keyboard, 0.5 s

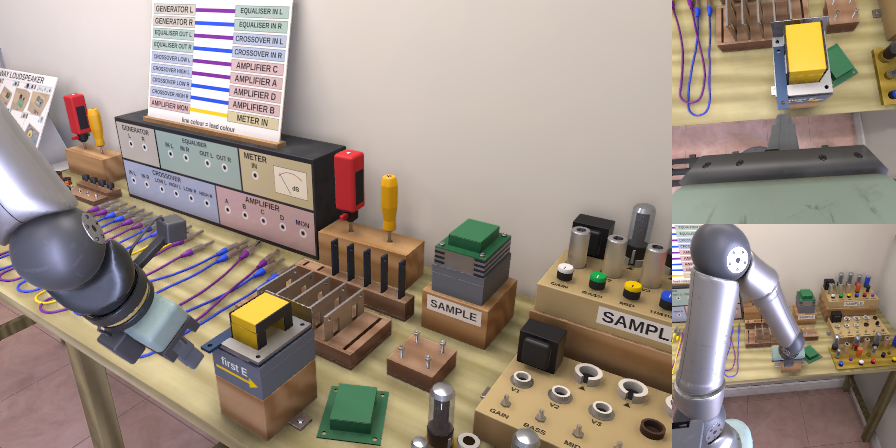R -184 416 552, 32 86 41, 79 0 -61, 0. Camera 539, -1 41 91, 100 3 0

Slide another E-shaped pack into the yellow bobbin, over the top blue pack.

> d14 w18
